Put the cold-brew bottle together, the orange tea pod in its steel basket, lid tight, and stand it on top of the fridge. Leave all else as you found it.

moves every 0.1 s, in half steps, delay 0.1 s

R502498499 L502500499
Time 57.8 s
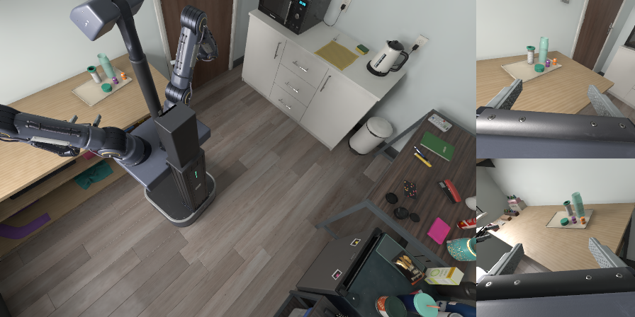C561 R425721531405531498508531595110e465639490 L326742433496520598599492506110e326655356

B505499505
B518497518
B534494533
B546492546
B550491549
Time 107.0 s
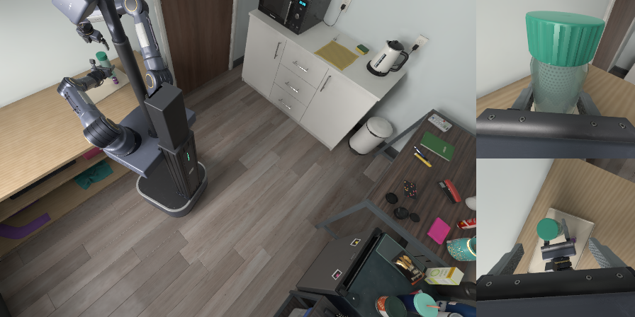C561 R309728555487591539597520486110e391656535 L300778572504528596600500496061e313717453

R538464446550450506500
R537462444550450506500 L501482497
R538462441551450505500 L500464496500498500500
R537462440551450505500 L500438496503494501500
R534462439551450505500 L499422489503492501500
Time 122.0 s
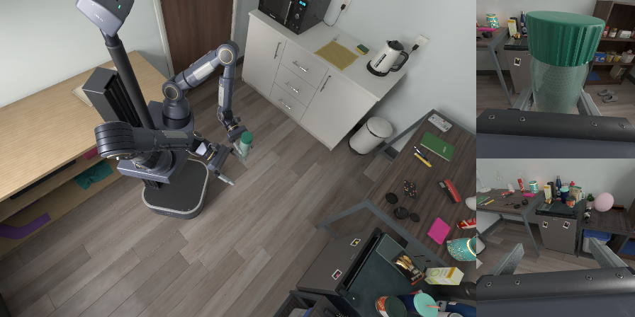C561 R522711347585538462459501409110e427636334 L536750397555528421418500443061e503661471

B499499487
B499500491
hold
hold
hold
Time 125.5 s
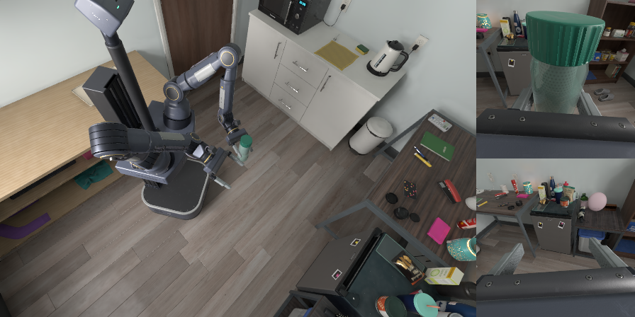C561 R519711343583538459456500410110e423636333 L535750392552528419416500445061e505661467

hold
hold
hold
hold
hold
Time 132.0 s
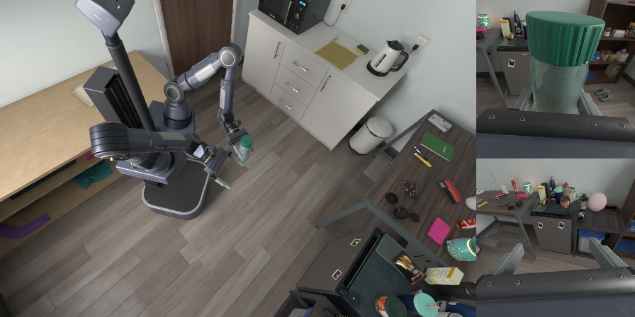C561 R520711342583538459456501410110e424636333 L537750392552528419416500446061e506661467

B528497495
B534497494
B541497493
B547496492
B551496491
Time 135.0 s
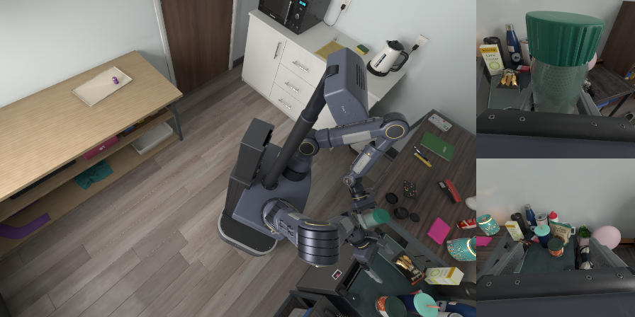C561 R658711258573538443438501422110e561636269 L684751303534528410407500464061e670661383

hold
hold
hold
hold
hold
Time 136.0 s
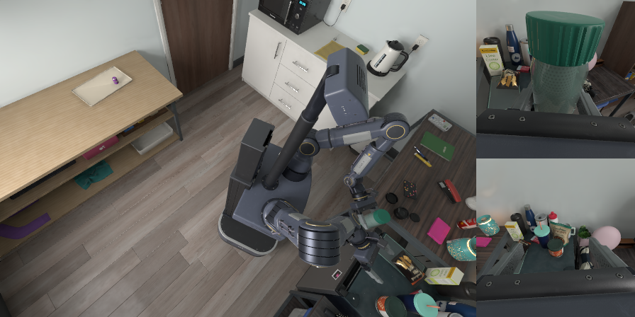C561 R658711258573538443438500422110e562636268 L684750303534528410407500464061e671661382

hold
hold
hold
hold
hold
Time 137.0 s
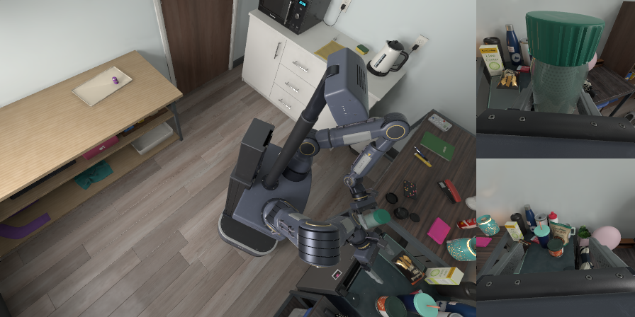C561 R658711258573538443438500422110e562636268 L685750303534528410407500464061e671661382

hold
hold
hold
hold
hold
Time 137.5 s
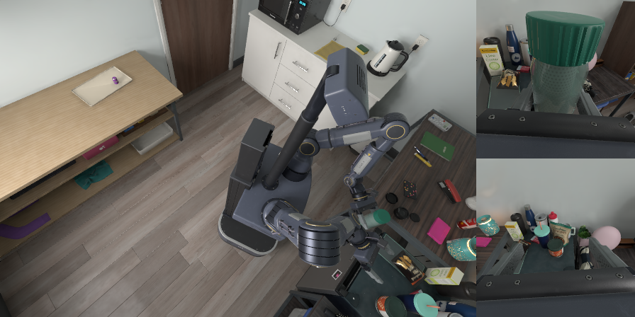C561 R658711258573538443438500422110e562636268 L684750303534528410407500464061e671661382

hold
hold
hold
hold
hold
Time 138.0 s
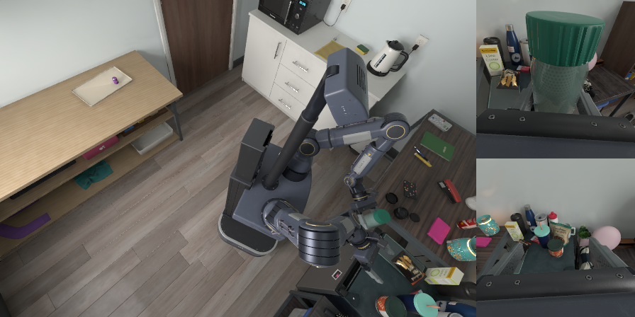C561 R658711258573538443438500422110e562636268 L684750303534528410407500464061e671661382

hold
hold
hold
hold
hold
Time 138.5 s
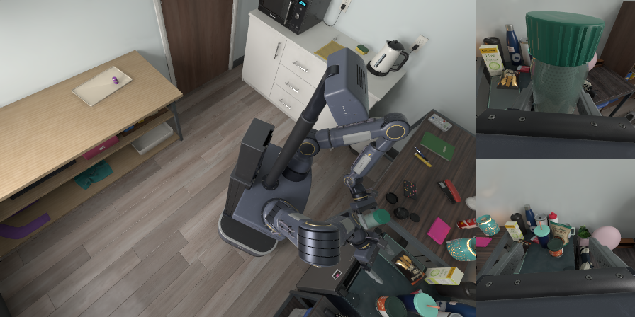C561 R658711258573538443438500422110e562636268 L684750303534528410407500464061e671661382

hold
hold
hold
hold
hold
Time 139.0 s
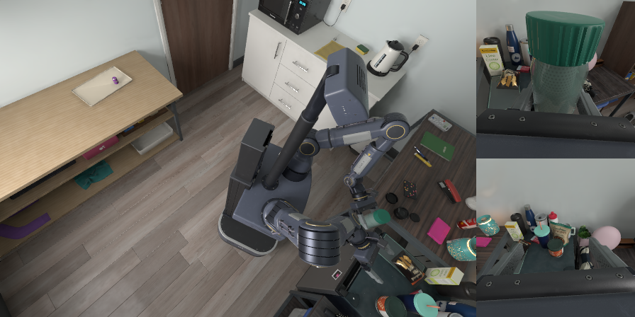C561 R658711258573538443438500422110e562636268 L684750303534528410407500464061e671661382

hold
hold
hold
hold
hold
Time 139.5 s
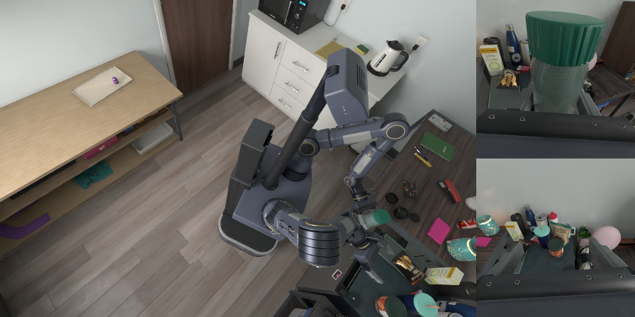C561 R658711258573538443438500422110e562636268 L684750303534528410407500464061e671661382

hold
hold
hold
hold
hold
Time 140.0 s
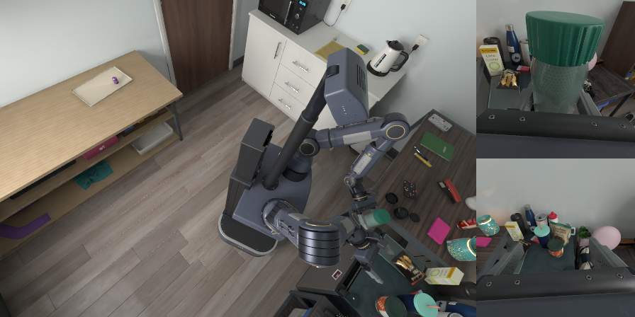C561 R658711258573538443438500422110e562636268 L684750303534528410407500464061e671661382

hold
hold
hold
hold
hold
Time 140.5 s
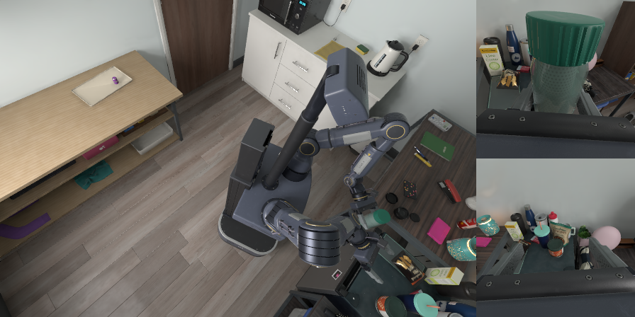C561 R658711258573538443438500422110e562636268 L684750303534528410407500464061e671661382

hold
hold
L506502490
L513508479
L523514464
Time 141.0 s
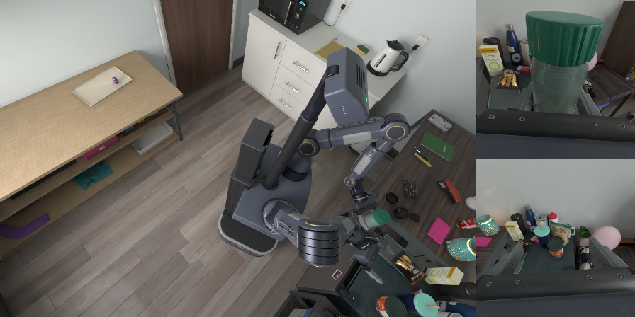C561 R658711258573538443438500422110e562636268 L686751301534528410407500464061e671661381

L530518455500498500500
L541522442
L548526431500496500500
L551530425
L555534418500496500500
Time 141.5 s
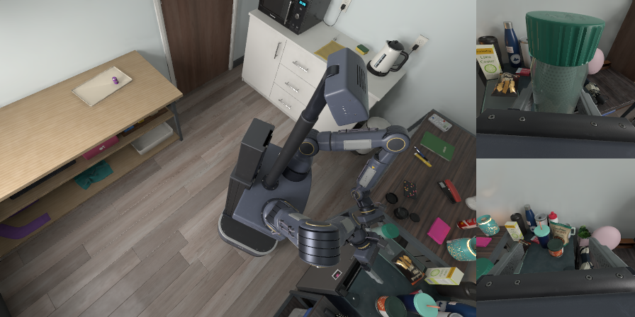C561 R658711258573538443438500422110e562636268 L696758286536528411407500463061e674669373

L556534420
L556534417
L557532419500496500500
L557534419
L556538420499496498500
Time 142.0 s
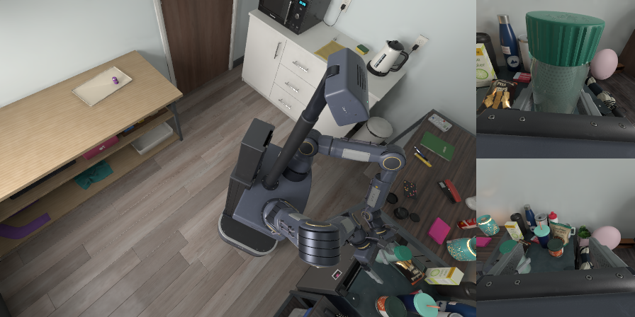C561 R658711258573538443438500422110e562636268 L711768265538528412408499460061e677684359

L553546428
L544558440500496500500
L534566458500496500500
L522566474
L514560488
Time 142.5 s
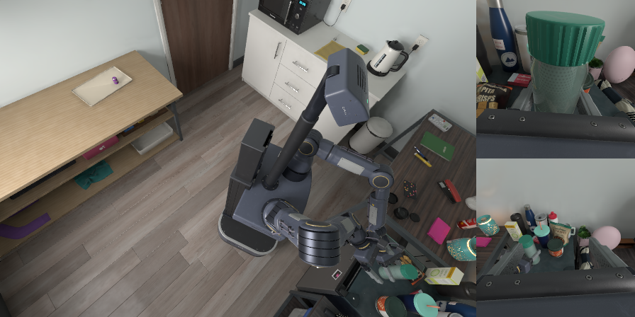C561 R658711257573538443438501422110e562636268 L722783248540528413409500458061e677705348

L509546495500498500500
L504532500
L501512502
hold
hold
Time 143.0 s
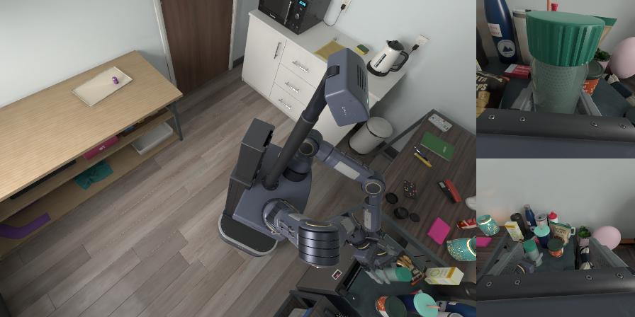C561 R658711257573538443438501422110e562636268 L724793247541528413409500458061e676718345

hold
hold
hold
L499500503
L501506502499500498500
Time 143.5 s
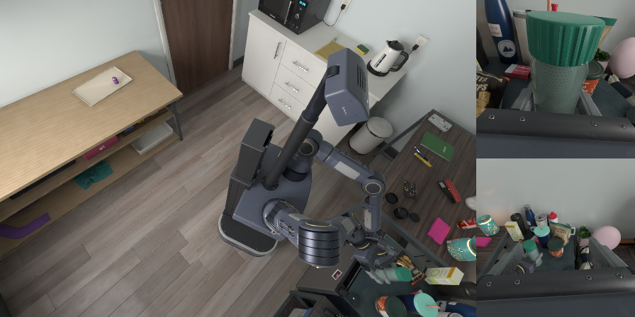C561 R658711257573538443438501422110e562636268 L724792247541528413409500458061e676718345

L499510503
L498512501
L498510501
L499508503
L499504503
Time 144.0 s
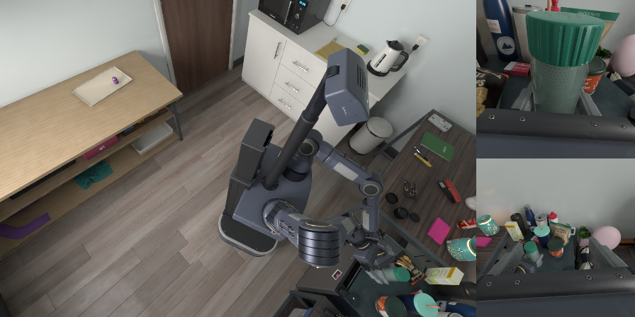C561 R658711257573538443438501422110e562636268 L724796247541528413409500458061e675722345

L499500503
hold
hold
hold
L499500503497498499527
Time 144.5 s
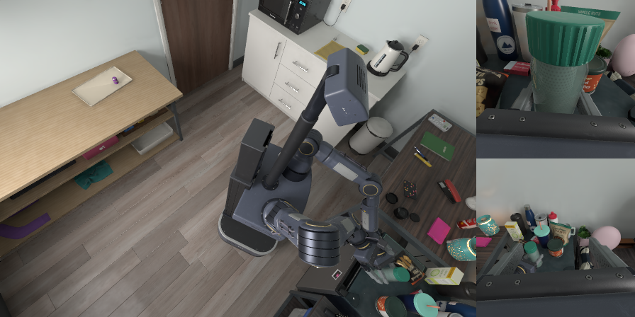C561 R658711257573538443438501422110e562636268 L724796247541528413409500457061e675722345

hold
L498498501500500500500
hold
hold
hold
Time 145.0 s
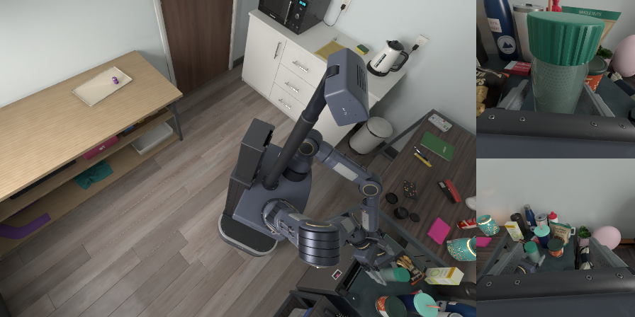C561 R658711257573538443438501422110e562636268 L724796247541528413410500457088e675722345

hold
hold
hold
L496498505
L492496518
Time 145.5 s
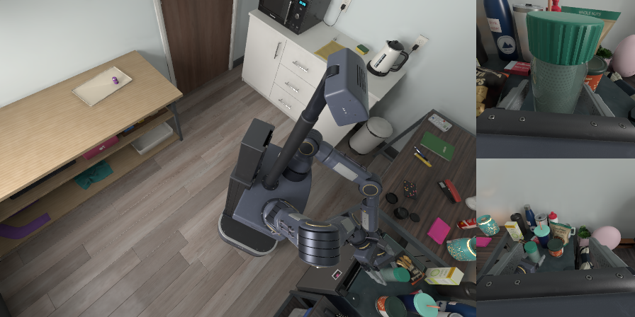C561 R658711258573538443438501422110e562636268 L724796247541527413410500457088e675722345

L485492534
L474488556
L466484570
L462474579
L460466580
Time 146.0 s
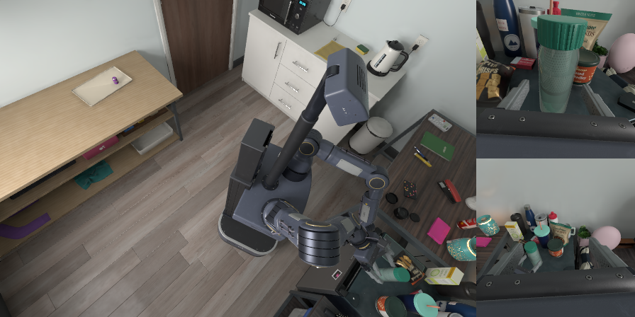C561 R658711258573538443438501422110e562636268 L718794259542528413410500457088e679714350

L462456575
L468452564e507438533
L477458548
L484470532
L491484517
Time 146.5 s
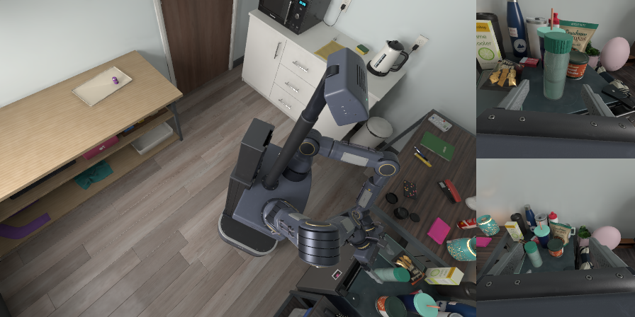C561 R658711258573538443438501422110e562636268 L711784275542528413410500457088e682698360

L497492506
hold
hold
L498498501
hold
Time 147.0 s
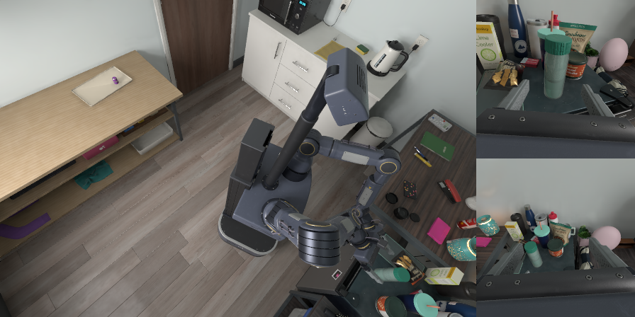C561 R658711258573538443438501422110e562636268 L710783276541528413410500457088e682696361

hold
hold
hold
hold
hold
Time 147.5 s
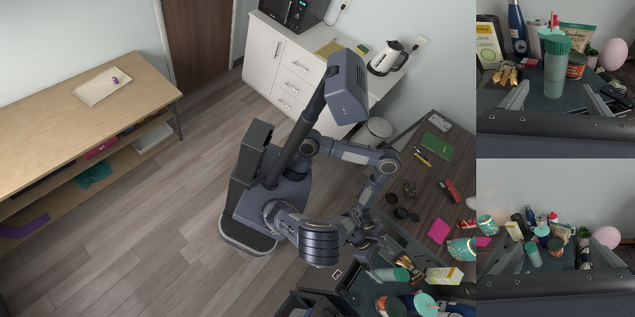C561 R658711258573538443438501422110e562636268 L710783276541527413410500457088e682696361

hold
hold
hold
hold
hold
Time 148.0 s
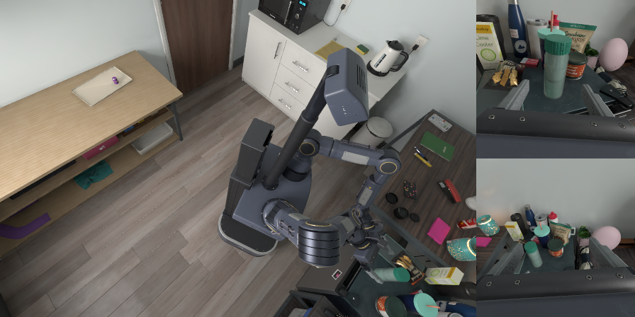C561 R658711258573538443438501422110e562636268 L710783276541527413410500457088e682696361

hold
hold
hold
hold
hold
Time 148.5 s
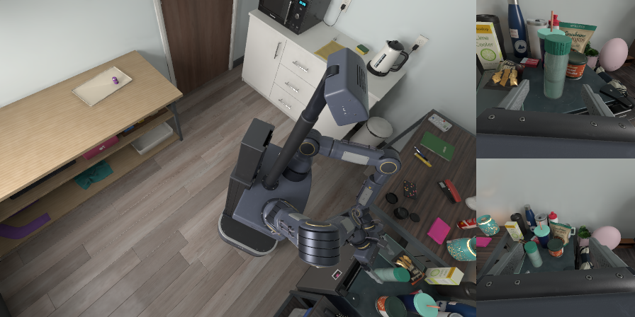C561 R658711258573538443438501422110e562636268 L710783276541527413410500457088e682696361

hold
hold
hold
hold
hold
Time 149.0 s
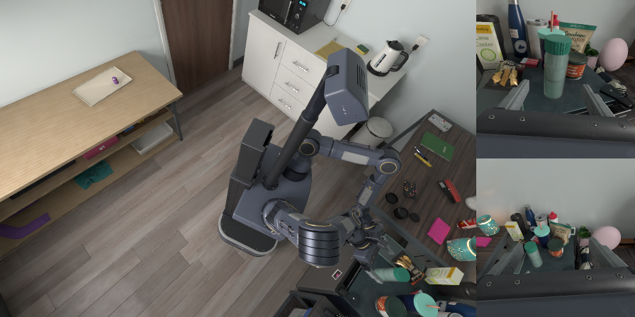C561 R658711258573538443438501422110e562636268 L710783276541527413410500457088e682696361

hold
hold
hold
hold
hold
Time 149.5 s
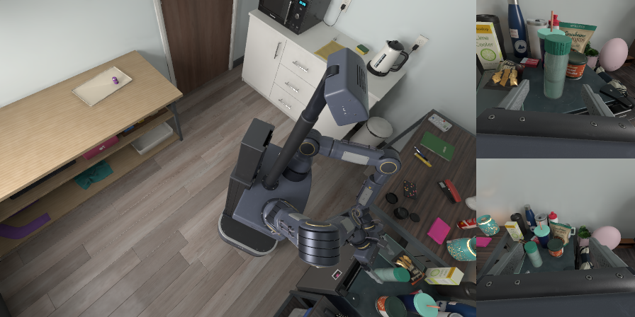C561 R658711258573538443438501422110e562636268 L710783276541527413410500457088e682696361

hold
hold
hold
hold
hold
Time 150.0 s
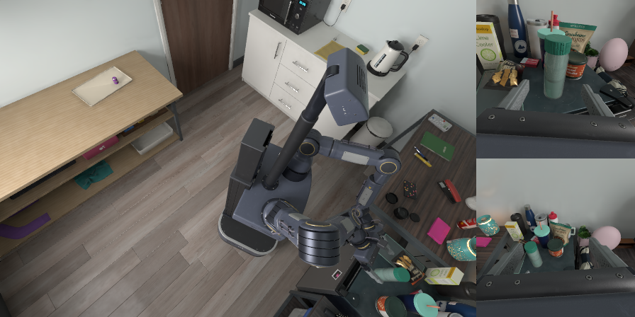C561 R658711258573538443438501422110e562636268 L710783276541527413410500457088e682696361

done
